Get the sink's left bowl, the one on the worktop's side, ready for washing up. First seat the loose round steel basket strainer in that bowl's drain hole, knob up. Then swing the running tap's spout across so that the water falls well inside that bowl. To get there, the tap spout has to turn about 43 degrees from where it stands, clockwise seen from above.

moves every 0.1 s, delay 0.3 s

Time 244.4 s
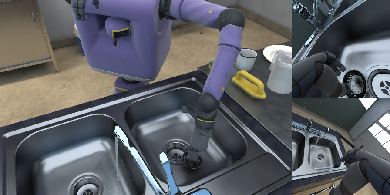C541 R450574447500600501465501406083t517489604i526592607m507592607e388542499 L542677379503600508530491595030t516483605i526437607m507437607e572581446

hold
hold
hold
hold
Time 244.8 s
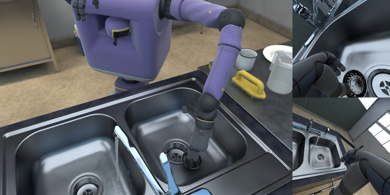C541 R450574447500600501465501406083t517489604i526592607m507592607e388542499 L542677379503600508530491595030t516483605i526437607m507437607e572581446

hold
hold
hold
hold
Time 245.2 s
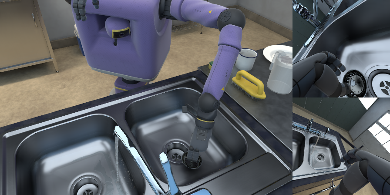C541 R450574447500600501465501406083t517489604i526592607m507592607e388542499 L542677379503600508530491595030t516483605i526437607m507437607e572581446

R499502501e500507496 Le500502500
R499506501e499513494 L499497502e502504501
R499511501e499516493 Le504505502
R499512501e499517493 L500496501e506506502
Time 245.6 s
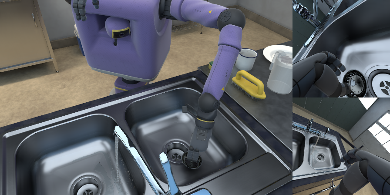C541 R450574447500600501465501406083t517489604i526592607m507592607e388542499 L542677379503600508530491595030t516483605i526437607m507437607e572581446

R499514501e498520492 Le507508503
R499517501e498522492 Le508510504
R499519502e498523492 Le508511504
R499519502e498523491 L500497501500499500500e508512505
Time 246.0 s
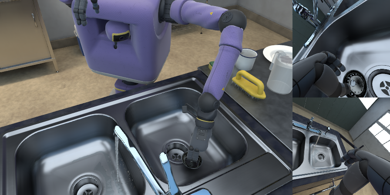C541 R450578447500600501465501406083t517489604i526592607m507592607e388548496 L542677379503600508530491595030t516483605i526437607m507437607e574583447

R500518502e498523491 Le508513505
R500519502e498523491 Le508514505
R499518502e498522491 L500499502e507515504
R499515502e499520492 Le506514504
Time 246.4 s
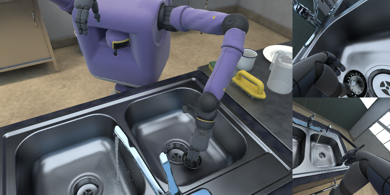C541 R450587446500600501465501406083t517489604i526592607m507592607e387557493 L542677379502600508529491595030t516483605i526437607m507437607e578588449

R500513502e499517493 Le505513503
R500511502e499515494 L500499502e503511502
R500506503e499511495 L500498501e501507500
R499504503e500508496 Le500504499
